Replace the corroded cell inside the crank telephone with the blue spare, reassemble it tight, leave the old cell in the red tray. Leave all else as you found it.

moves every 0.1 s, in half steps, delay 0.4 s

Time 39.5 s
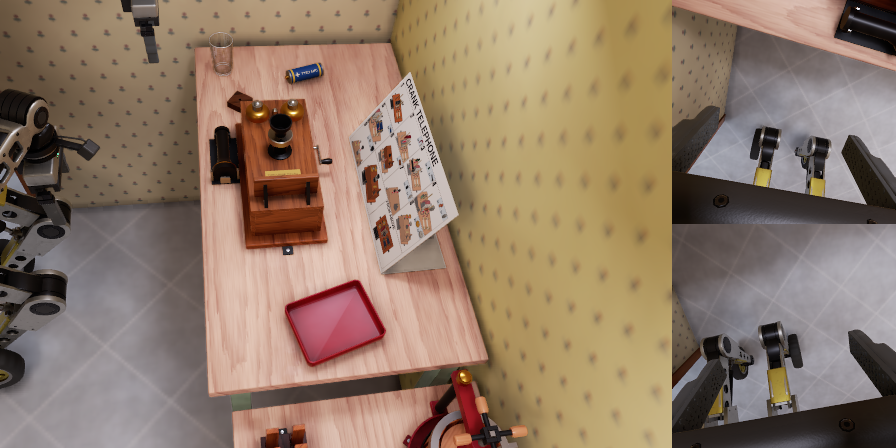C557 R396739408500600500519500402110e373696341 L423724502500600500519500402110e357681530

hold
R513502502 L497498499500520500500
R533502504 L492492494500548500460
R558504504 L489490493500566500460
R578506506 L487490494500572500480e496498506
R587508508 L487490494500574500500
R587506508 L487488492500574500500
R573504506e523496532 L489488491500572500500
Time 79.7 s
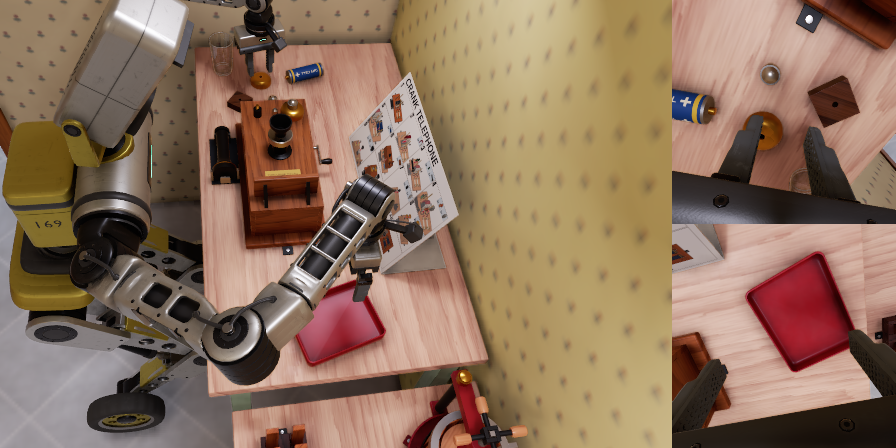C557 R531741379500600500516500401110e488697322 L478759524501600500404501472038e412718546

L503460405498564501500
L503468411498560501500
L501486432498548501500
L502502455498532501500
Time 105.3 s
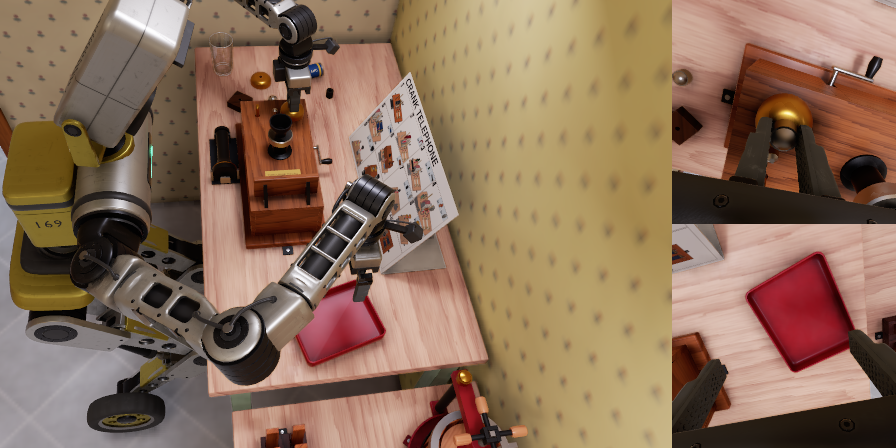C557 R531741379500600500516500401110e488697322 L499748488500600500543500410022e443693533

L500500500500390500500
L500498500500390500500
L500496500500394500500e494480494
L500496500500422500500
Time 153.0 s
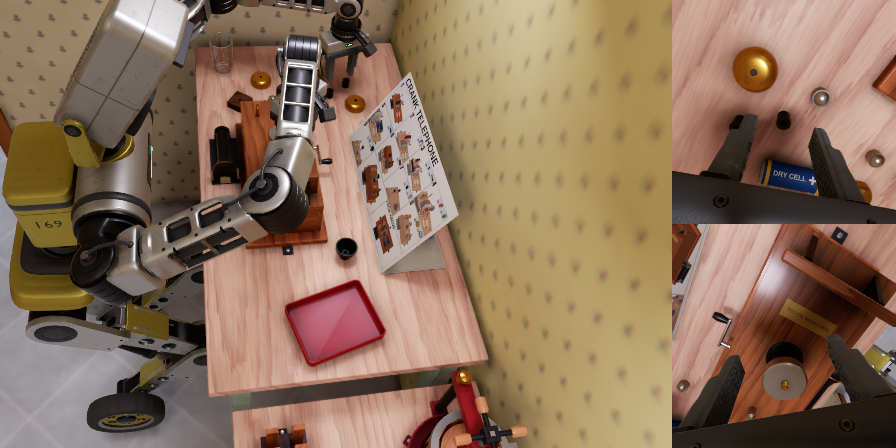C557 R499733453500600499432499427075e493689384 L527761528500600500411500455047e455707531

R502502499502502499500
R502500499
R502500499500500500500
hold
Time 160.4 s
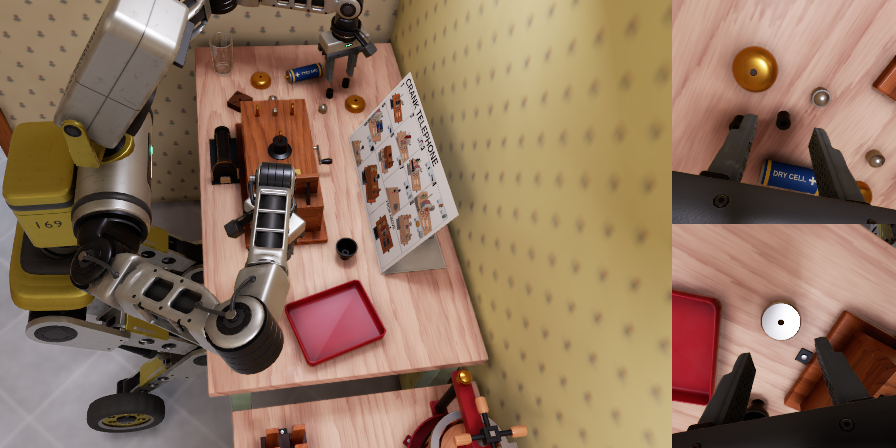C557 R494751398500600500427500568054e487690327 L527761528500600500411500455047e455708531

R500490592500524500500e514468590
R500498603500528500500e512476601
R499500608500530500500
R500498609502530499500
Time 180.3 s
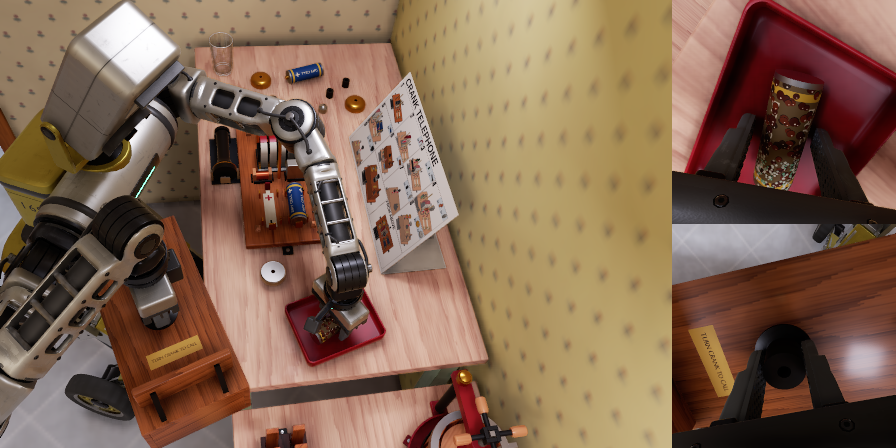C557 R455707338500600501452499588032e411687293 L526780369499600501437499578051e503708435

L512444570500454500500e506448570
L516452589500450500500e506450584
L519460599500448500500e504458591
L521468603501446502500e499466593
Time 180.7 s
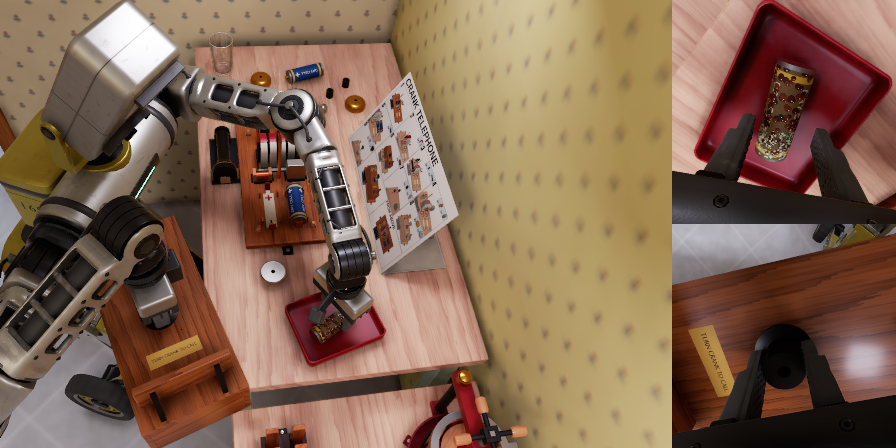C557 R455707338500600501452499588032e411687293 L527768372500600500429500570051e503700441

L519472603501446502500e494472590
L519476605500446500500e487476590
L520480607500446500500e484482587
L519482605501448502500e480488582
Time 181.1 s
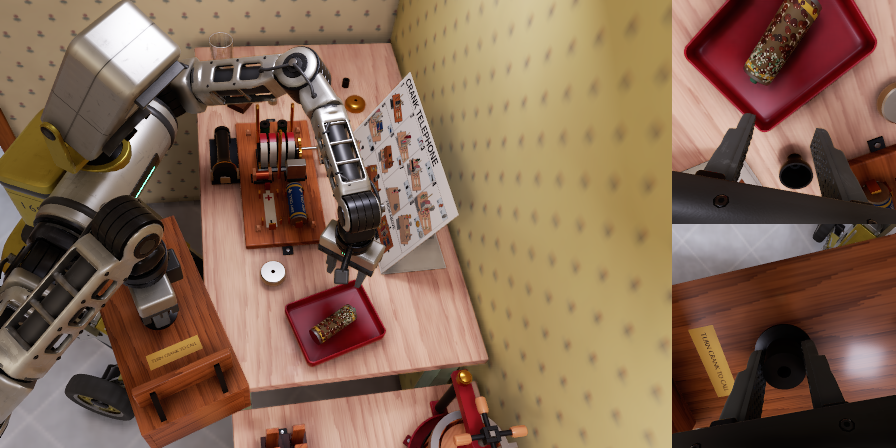C557 R455707338500600501452499588032e411687293 L531758391500600500408500539051e504691460

L519484603501448502500e478490576
L516486589500454500500e479494564
L513490567500466500500e484502549
L507494542503480501500e493508530
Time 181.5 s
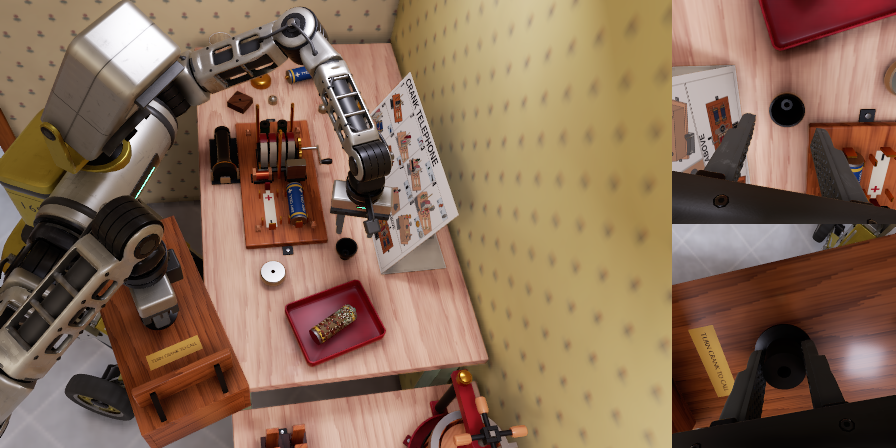C557 R455707338500600501452499588032e411687293 L535753414500600499400500498051e500687479

hold
L501500504
L500500500
hold
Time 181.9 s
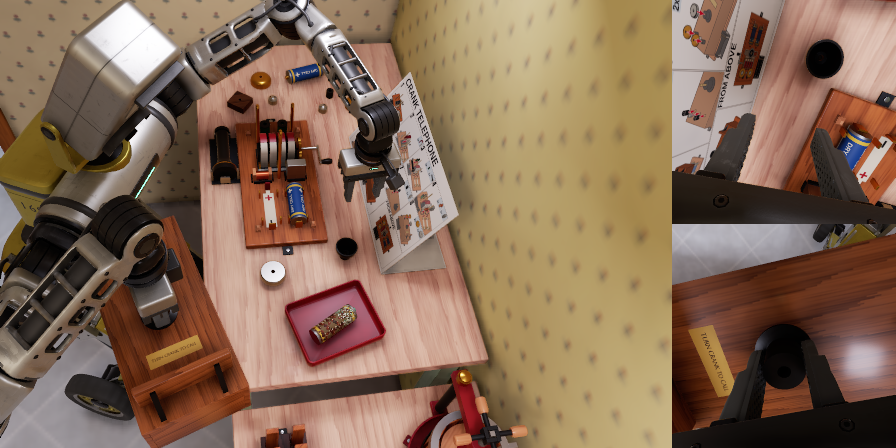C557 R455707338500600501452500588032e411687293 L538751431500600499405499469051e497687491

B500500504
B500500515
B500500531
R501494504 B500500546
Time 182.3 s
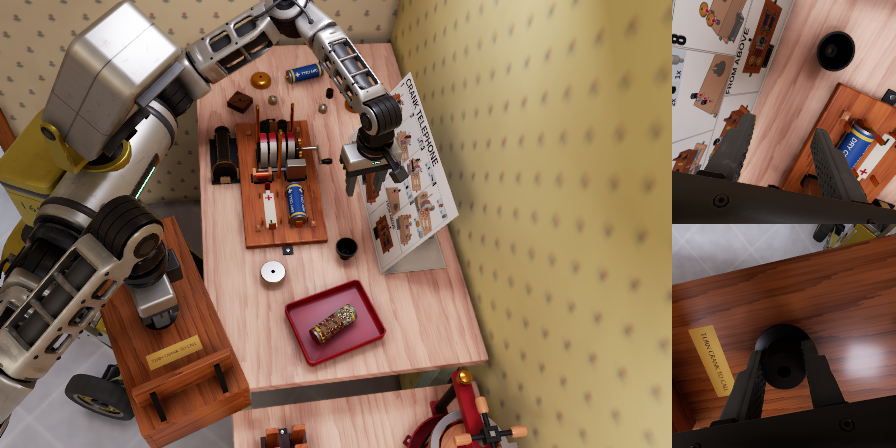C557 R455707338500600501452500588032e411687293 L539750433499600500406499467051e497687491

L499500504 B500500558
R501492502 B500500566
B500500570
B500500569
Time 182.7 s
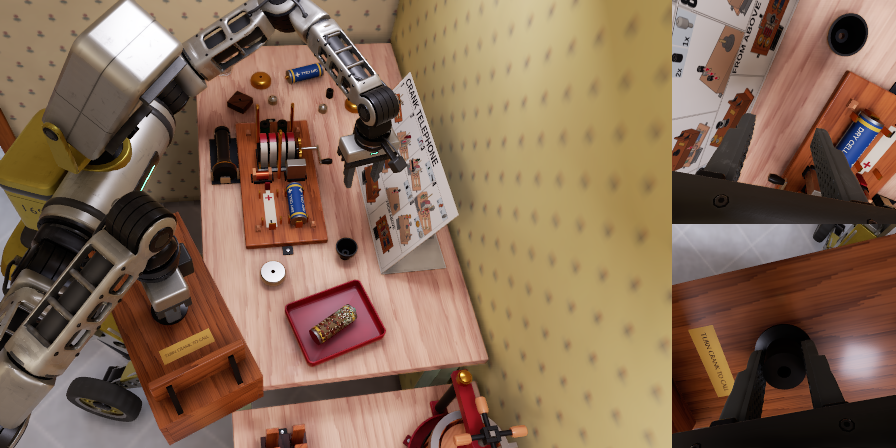C557 R462708343500600501445499583032e421687293 L537750443499600500409499459051e490687498

B500500563
B500500554
B500500542
B500500527
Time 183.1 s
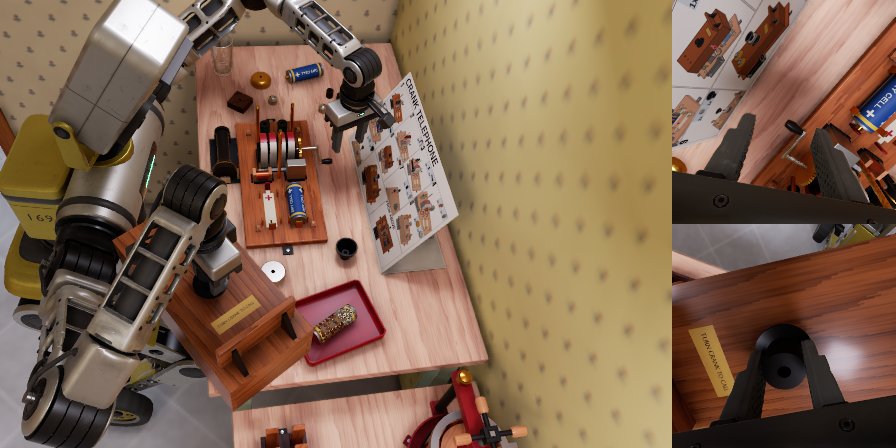C557 R475707355500600501429499570032e446687299 L528750469499600500419499442051e471687513

B500500511
L501500497
hold
hold
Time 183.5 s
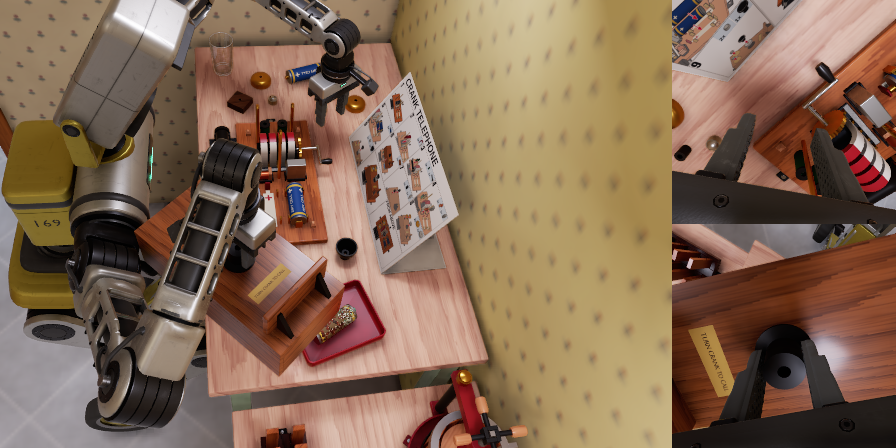C557 R483707365500600501420499560032e461687305 L520751485499600499427499431051e458687520

hold
L493504525500488500500
L487508550500472500500e476522535
L479514578500458500500
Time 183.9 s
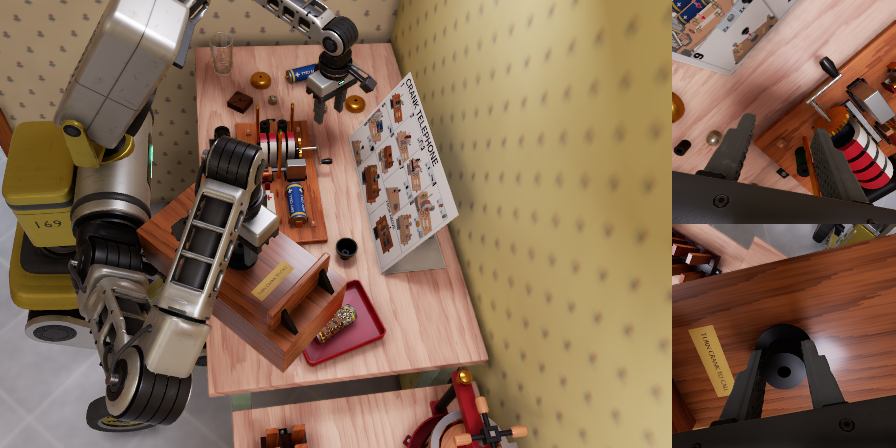C557 R483707365500600501420499560032e461687305 L520751484499600500427499431051e458687520

L476518594500450500500e454534553
L474516601500446500500e449534550
L473518603500444500500e451534543
L474520603502444499500e452540541
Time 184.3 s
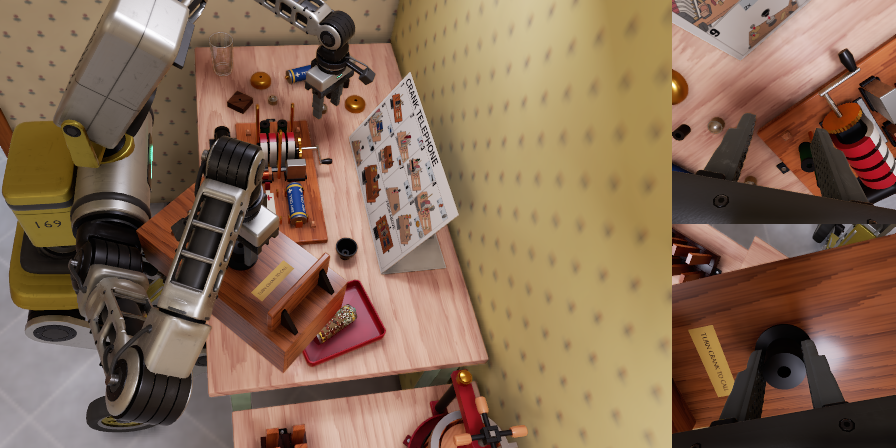C557 R483707365500600501420499560032e461687305 L517752494499600500441499419051e453691526

L474522601502446499500
L474524601500446500500
L474526601501446502500
L475530598501446502500
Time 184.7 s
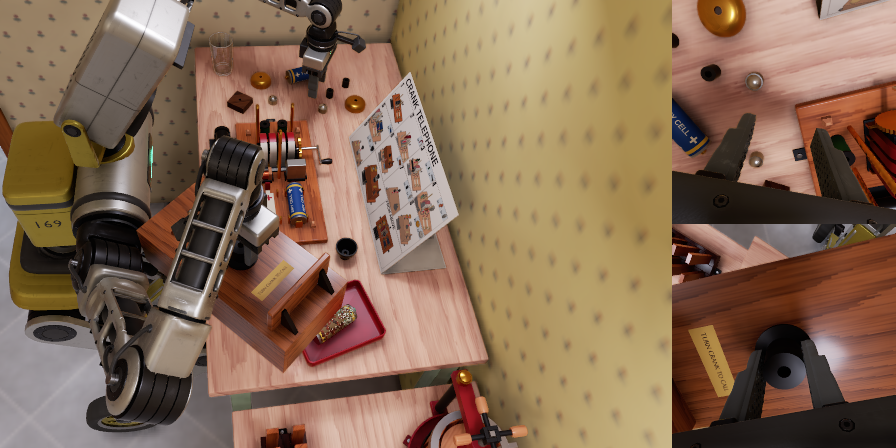C557 R483707365500600501420499560032e461687305 L512756516500600499479499402051e442699536

L476532590500450500500
L482532567502460499500
L488528542502472499500
L495516518502486499500
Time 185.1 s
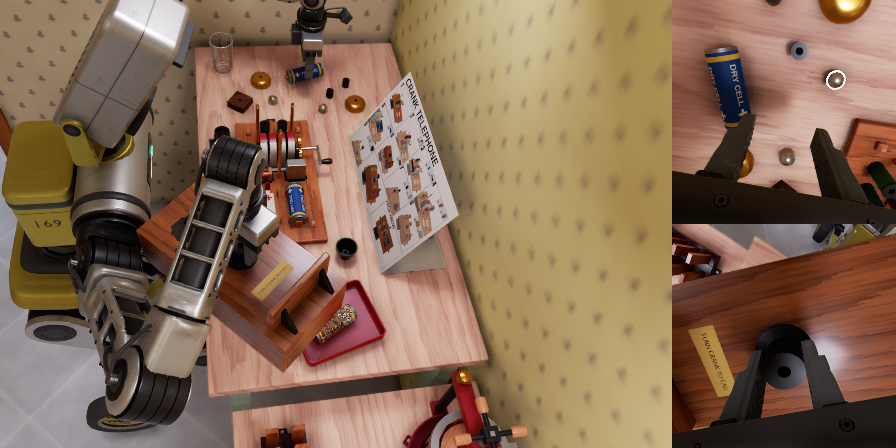C557 R483707365500600501420499560032e461686305 L506762538499600499520499402051e434705541

L499506504500496500500
hold
L500500500
L500502500
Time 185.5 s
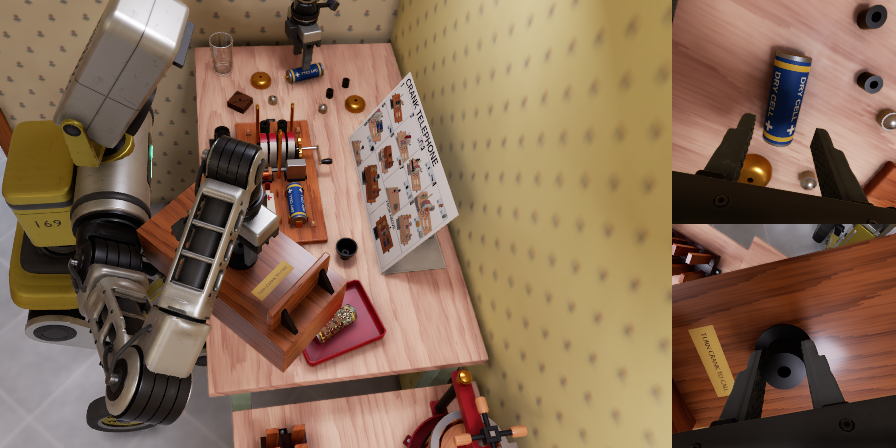C557 R483707365500600501420499560032e461686305 L503768548500600500542500409051e431708543

L503512501
L507526502500498500500
L509536503
L509540503502496499500
L507538502
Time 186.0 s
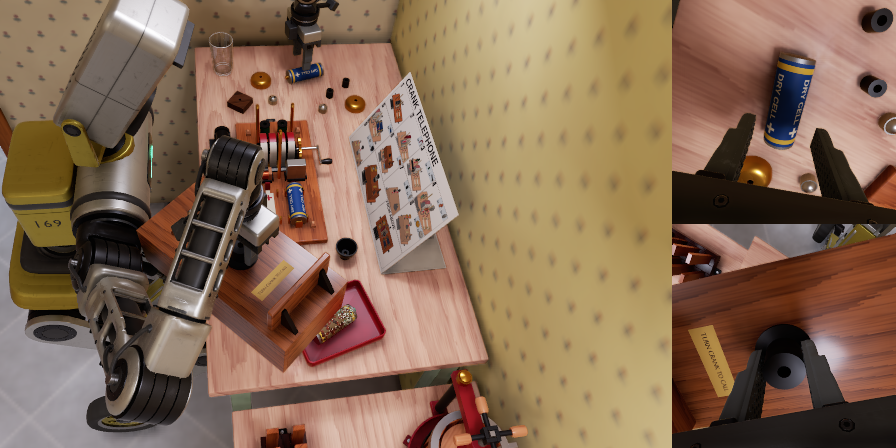C557 R483707365500600501420499560032e461686305 L503768548500600500542500409051e432709543

L502532499
L498522501
L498514501
hold
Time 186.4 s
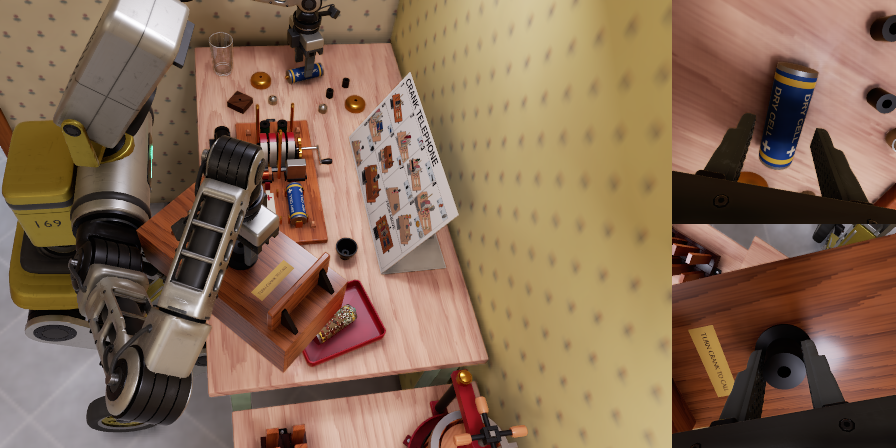C557 R483707365500600501420499560032e461686305 L505776549499600500544501410051e435711542

L500502500
L500500500499500498460
L500500500499500498460
L500500500500500500464
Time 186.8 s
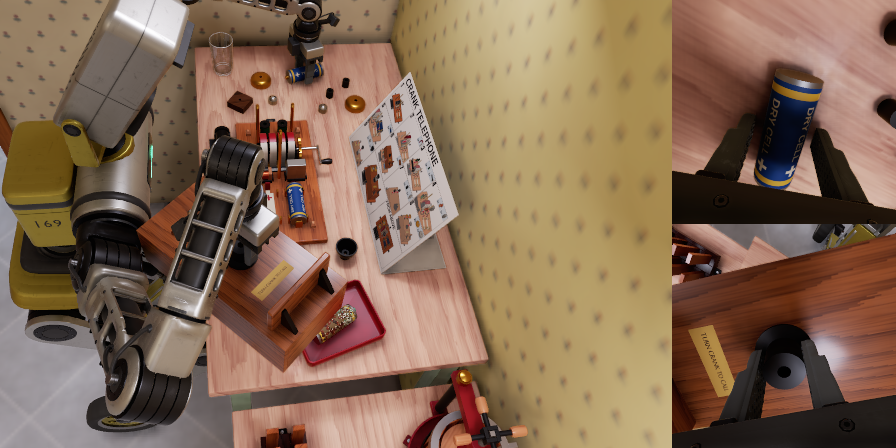C557 R483707365500600501420499560032e461686305 L505781549500600501544501410051e435712542

hold
hold
hold
hold
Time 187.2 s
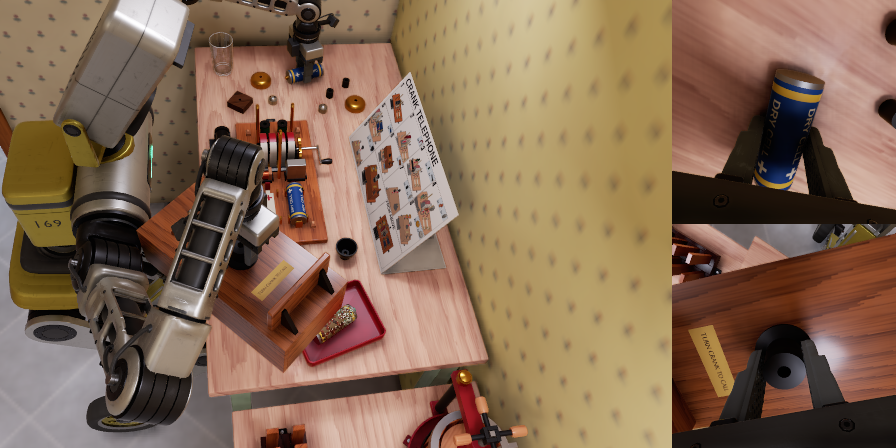C557 R483707365500600501420499560032e461686305 L505781549500600500544500410035e435712542

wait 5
L499474498498506501500
L499446492498514501500
L498422475500524500500
L495412458502532499500
L490414438500536500500
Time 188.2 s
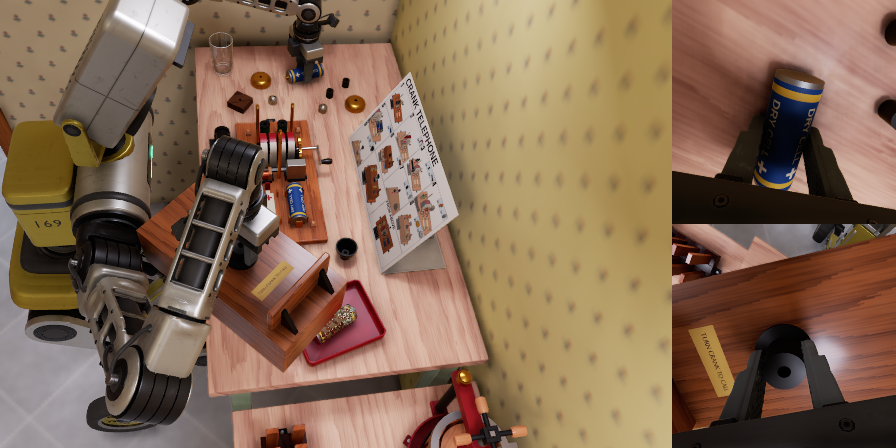C557 R483707365500600501420499560032e461686305 L505779549500600500542500409035e434712542

L487424422500538500500
L487434409500540500500
L488440403500540500500
L486446399500540500500
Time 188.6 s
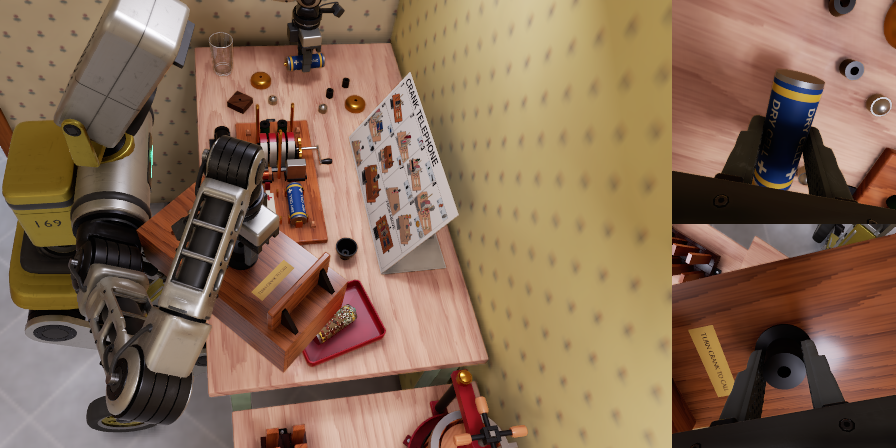C557 R483707365500600501420499560032e461686305 L504762540500600500521500402035e432708543

L484450398498542501500e517470486
L484452398498542501500e522466482
L486454397498540501500e527466479
L485458396500540500500e532464475
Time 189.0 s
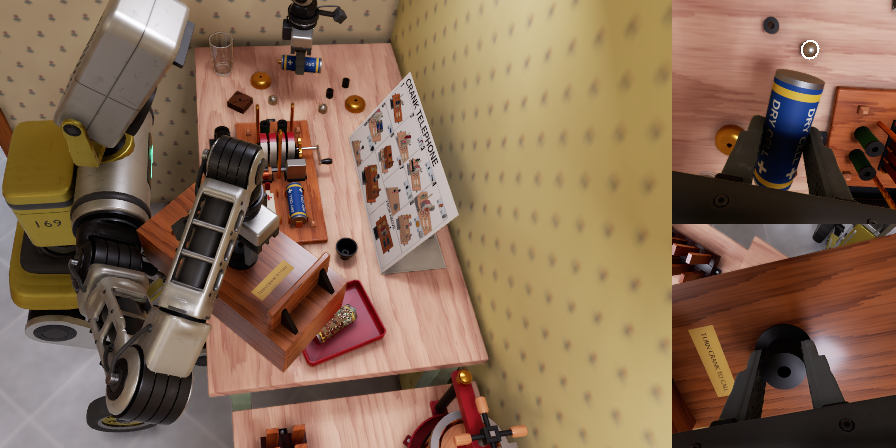C557 R483707365500600501420499560032e461686305 L502750519500600501491501400035e433703541

L485460396500540500500e536462469
L485464396498540501500e540464466
L486470393497538499500e542466461
L485476396497538499500e545466456
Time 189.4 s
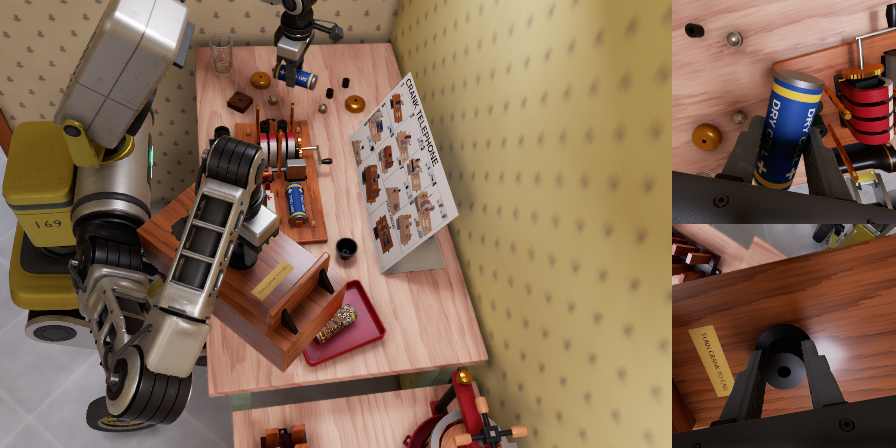C557 R483707365500600501420499560032e461687305 L498740497500600501461501408035e439696537

L484482398500538500500e545470452
L488492403500536500500e547474449
L487502408498534501500e545480450
L487512416498530501500e542486453
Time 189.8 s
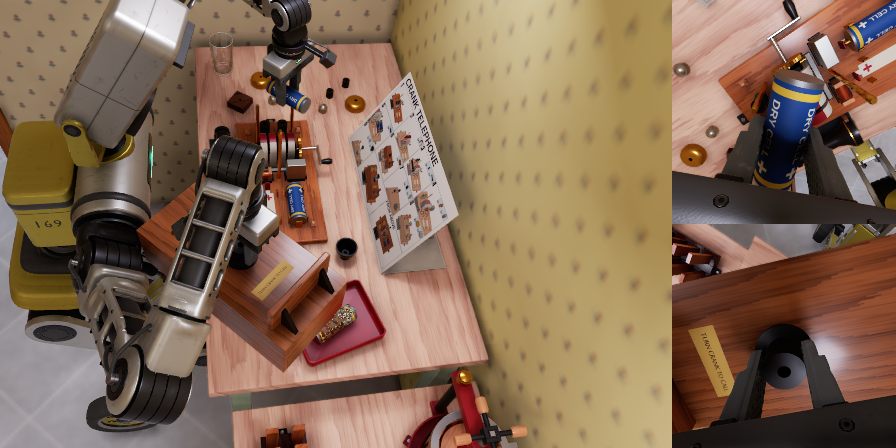C557 R483707365500600501420499560032e461686305 L495734474500600500436500423035e448688528

L489522426500528500500e540494454
L492532435500528500500e537502459
L492542444498528501500e534508464
L493552454497526499500
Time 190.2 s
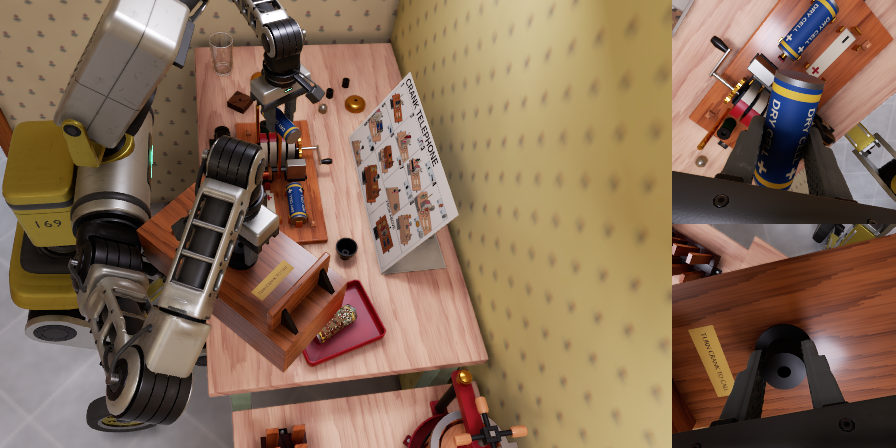C557 R483707365500600501420499560032e461686305 L493735454500600500418500442035e458684517

L494562462499528498500
L495574472500530500500
L496578482500530500500
L498568492500524500500e520530491
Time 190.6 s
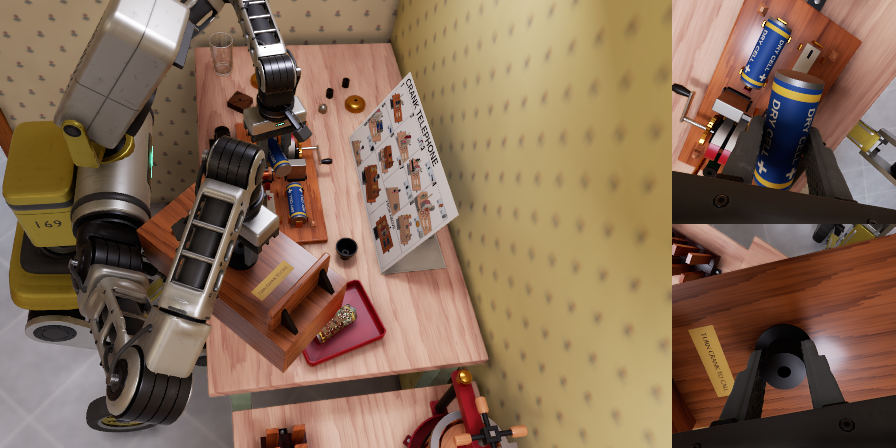C557 R483707365500600501420499560032e461687305 L491744441500600500408500460035e466685509

L497550497500516500500e513520494
L497526499500508500500e508512498
Le503504501
L500496500
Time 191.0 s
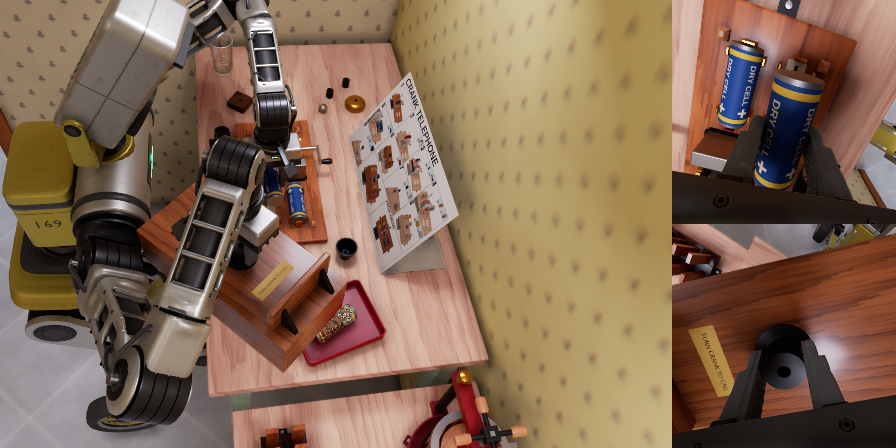C557 R483707365500600501420499560032e461687305 L490761437500600500402500481035e473693506

hold
hold
hold
L498514501
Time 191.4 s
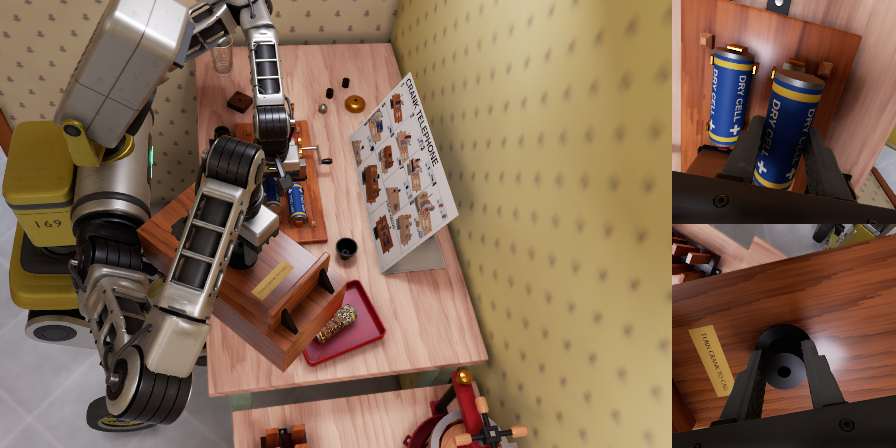C557 R483707365500600501420499560032e461686305 L490764437500600500401500484035e474695505

L498530501
L499538503
L498534501
L498522501
L498512501
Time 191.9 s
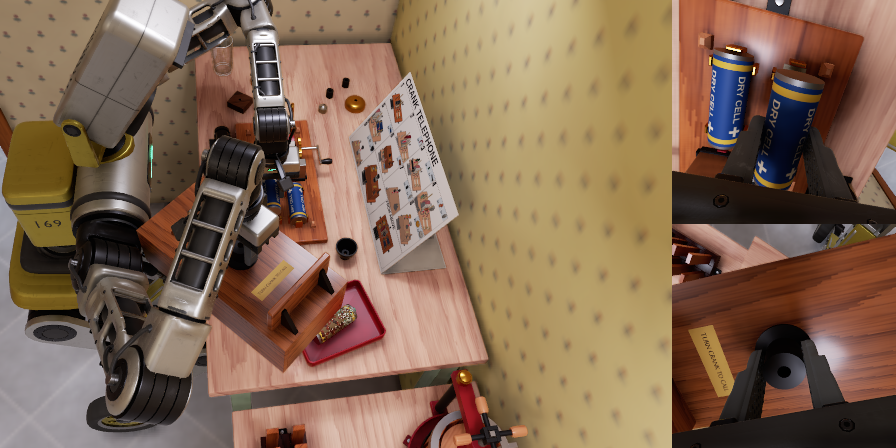C557 R483707365500600501420499560032e461687305 L490768437500600500401500484035e475696505

L498512501e501500497
L500516500e502502499
L500516500e503506497
L498518501e504510499
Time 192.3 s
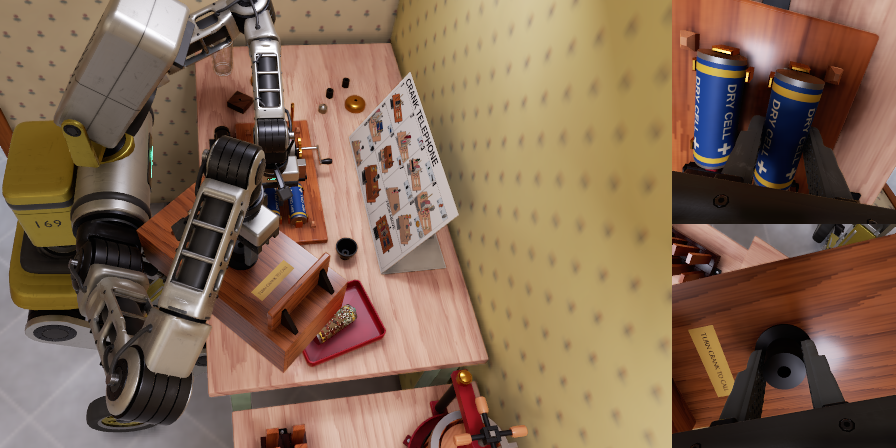C557 R483707365500600501420499560032e461686305 L490774437500600500401500484035e476699505

L498526501e506514498
L499530503e506516498
L499528503e506514498
L499532503e506516498
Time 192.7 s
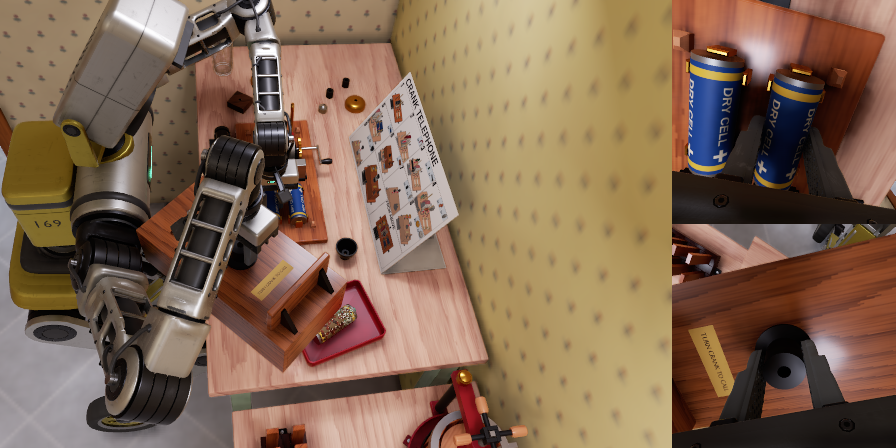C557 R483707365500600501420499560032e461687305 L490776437500600500401501484035e476700504

Le506516498
hold
hold
L499522503
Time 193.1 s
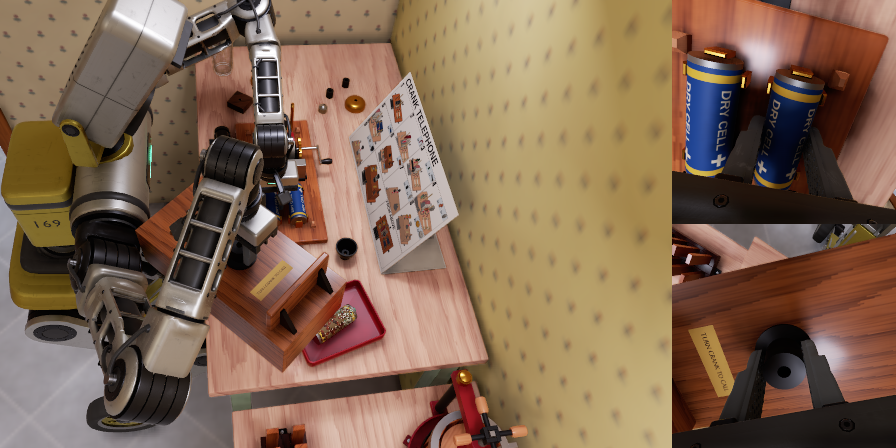C557 R482707365500600501420499560032e461686305 L490777436501600500401501484035e477700504

L499512503
L499504503
L499496503
hold
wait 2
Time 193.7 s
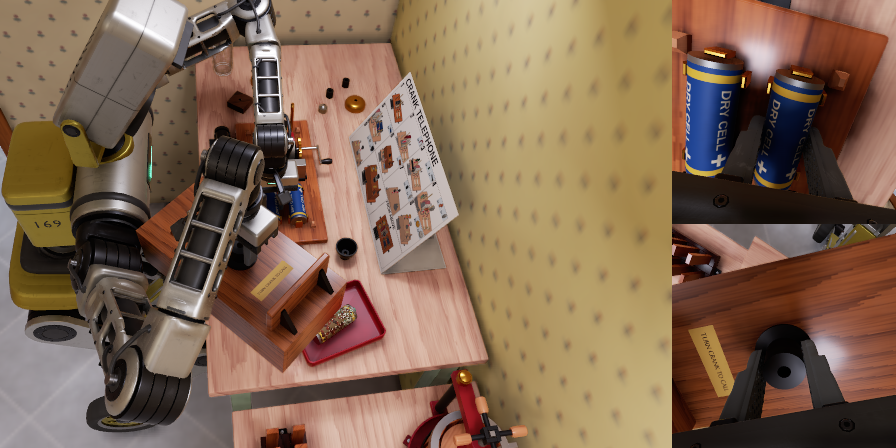C557 R483708365500600501420499560032e461687305 L490777436500600500401500484035e477701504

hold
L499498503500500500513
hold
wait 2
L498486501
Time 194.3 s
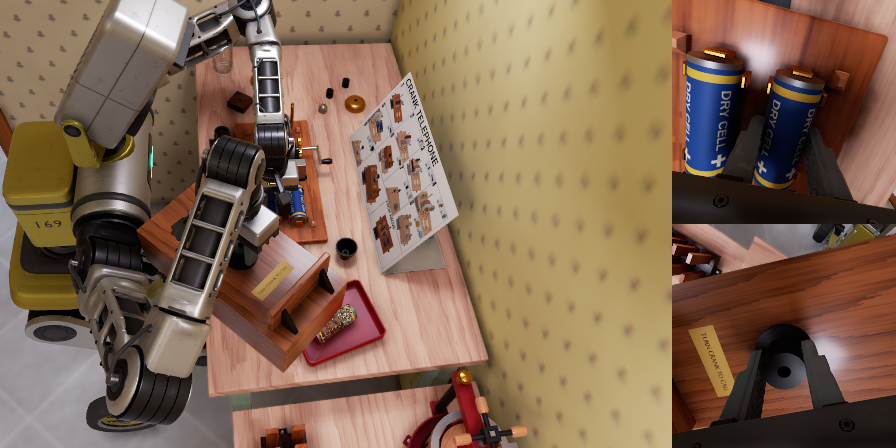C557 R483707365500600501420499560032e461686305 L490777436500600500401500484035e476701504

L498462501
L501442502e485468505
L506432506500498500500e482464508
R499492511500502500500 L516436516500496500500e480472515
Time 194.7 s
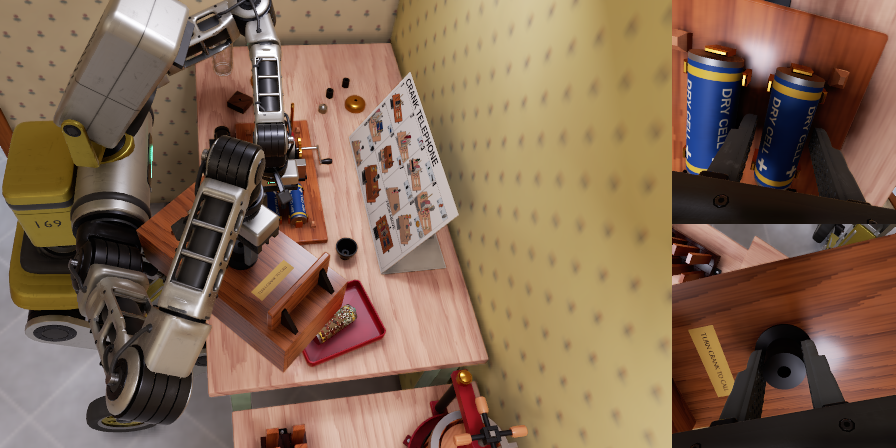C557 R483707365500600501420499560032e461687305 L490776437500600500401500484048e476700505

R504492530500506500500 L528446527500494500500
R507492554500512500500 L541458541500494500500
R509492575499516498500 L553468554500492500500
R509490585499518498500 L560478567500492500500
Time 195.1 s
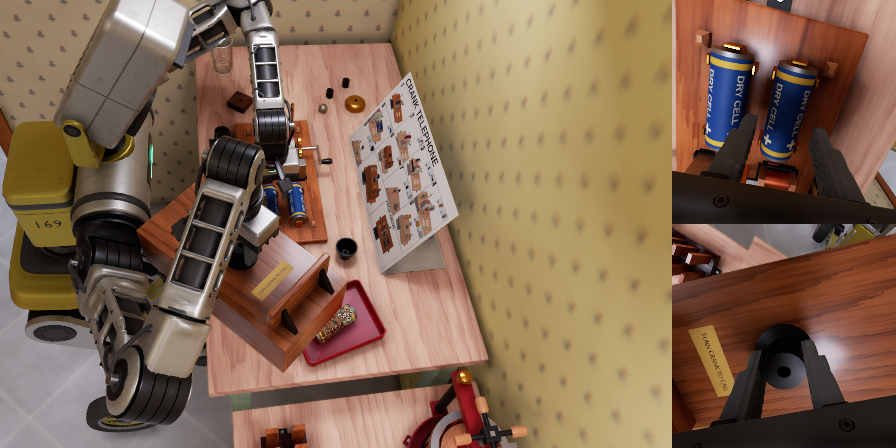C557 R483707365500600501420499560032e462686305 L491763438500600500401500483048e472693507

R511490591500518500500e526450567 L564484576500490500500
R511492593500518500500e523452572 L566492582500490500500
R513494592499518498500e520458575 L564498587500490500500
R513494591499518498500e519464578 L558500588500490500500
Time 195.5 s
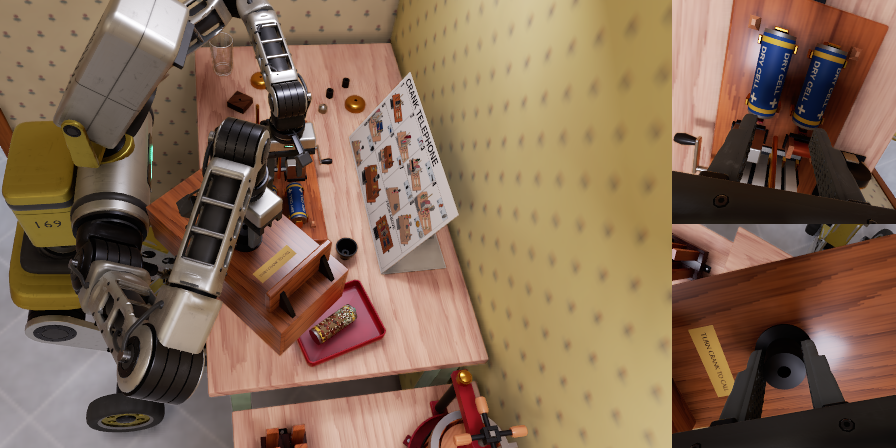C557 R484707378500600501427499568032e467678315 L501755447500600500402500478048e468694513

R511494591500520500500e518468580 L550504591502490499500
R511494593500520500500e514472584 L543508593501492497500
R511498593500518500500e511476587 L537510595499492498500
R511500593500518500500e509482585 L532510599500490500500
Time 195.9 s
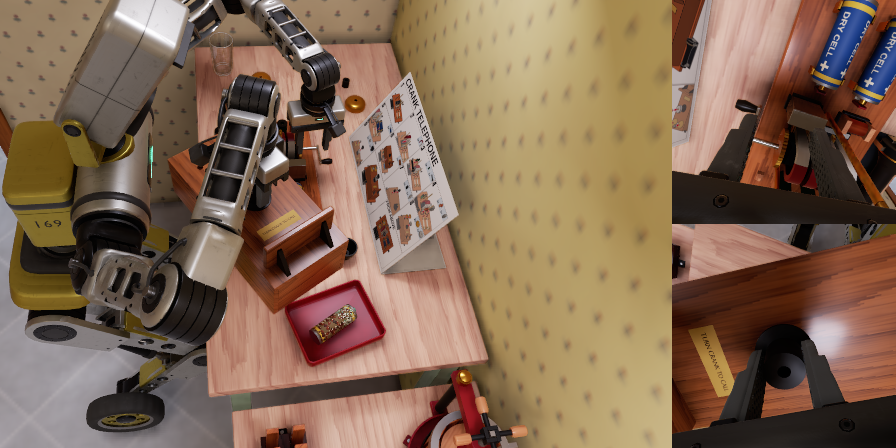C557 R487707398500600500437500578032e472669331 L515753466499600499404499471048e465697519

R513502591500520500500e507488586 L526512601502490499500
R513504591501520497500e505496587 L519514603502490499500
R512508589501518497500e503502587 L515514604500490500500
R512514589500518500500e501506588 L510514604500490500500
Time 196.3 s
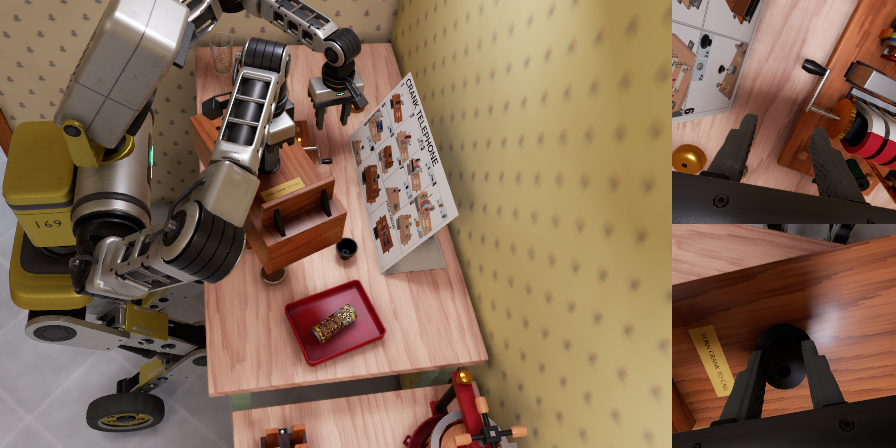C557 R489708418499600500450499586032e475664350 L524755486500600499407499464048e461701524

R511520587500520500500e501512588 L507516601501490497500
R509524579500520500500e501518580 L503514587501492497500
R508530569500516500500e499522570 L501510567502494499500
R508538552500514500500e501522554 L500504540
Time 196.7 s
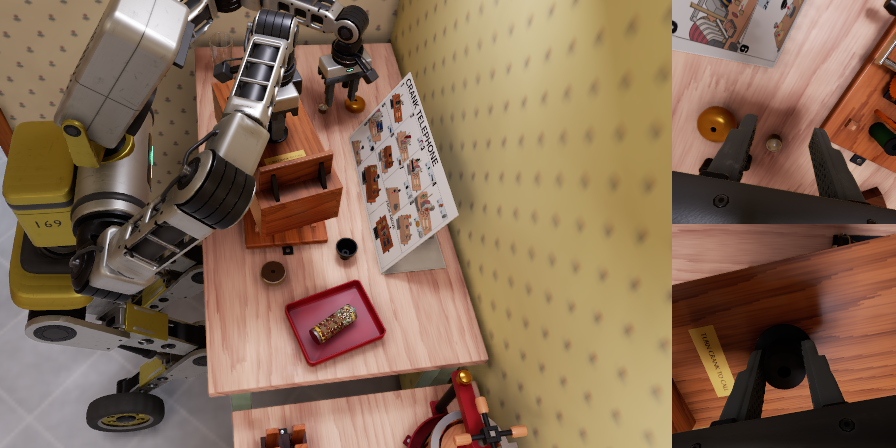C557 R492711438500600501464499593032e476664370 L528758509499600499410499457048e458704529

R506544538500514500500e503520537 L501502515
R503542522499512498500e505516522 L501500502500500500500
R501534510499508498500e506510511
R501520502e503504503 L499498498
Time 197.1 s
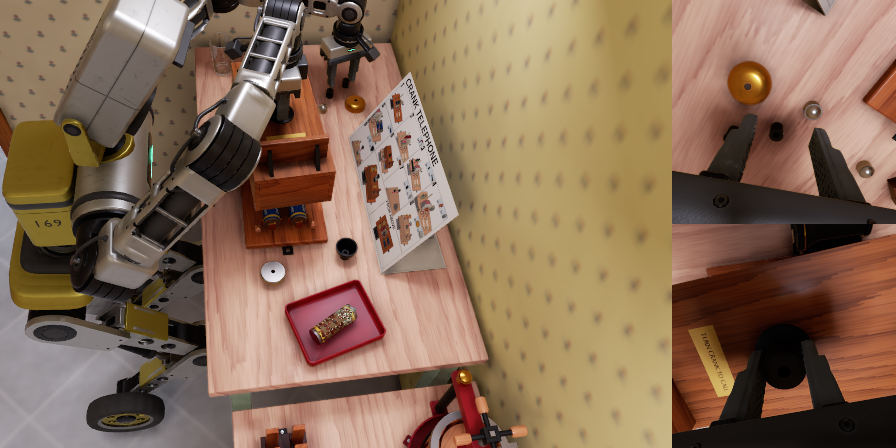C557 R494719455500600501477499597032e477669385 L528761526500600500412500453048e456706531

hold
R499494498
hold
hold
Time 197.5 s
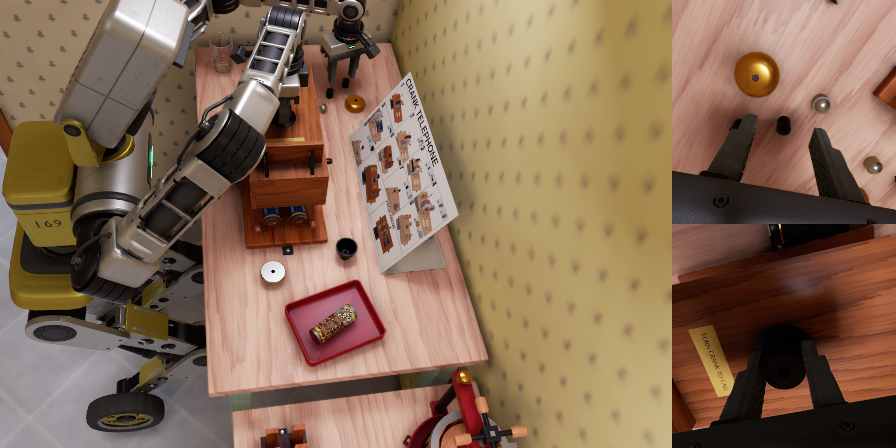C557 R495729459500600501485499599032e478672388 L529761527500600500412500452048e456707530

hold
hold
R499490498
hold
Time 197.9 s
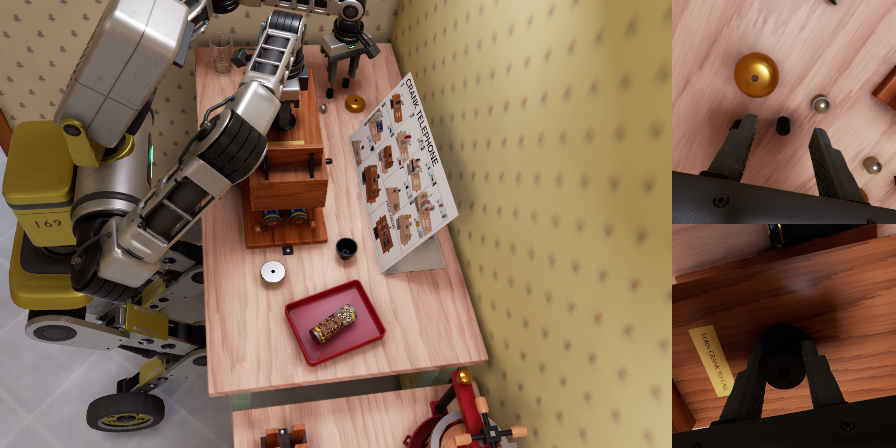C557 R495729459500600501485499599032e478672388 L529761527500600500412500453048e456706530

hold
hold
R494498500498498501500
R489502499497496503500
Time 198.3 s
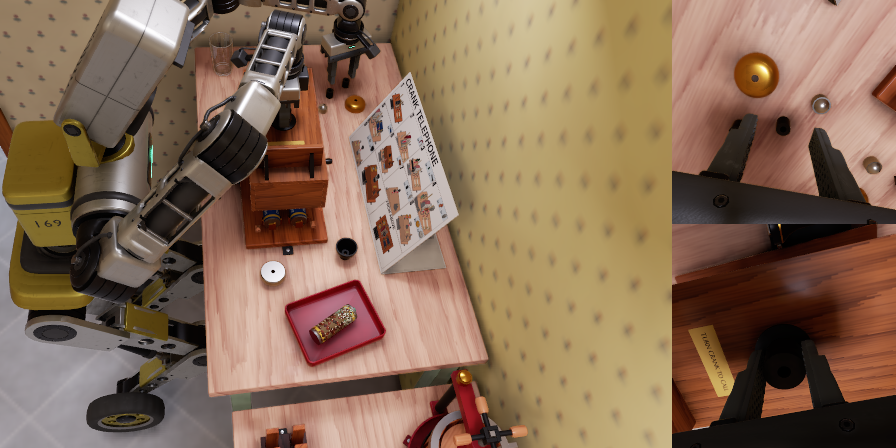C557 R495729459500600501485499599032e478672388 L529761527500600500412500453048e456706530

R491508499
R497510499
R500516500
R498520501
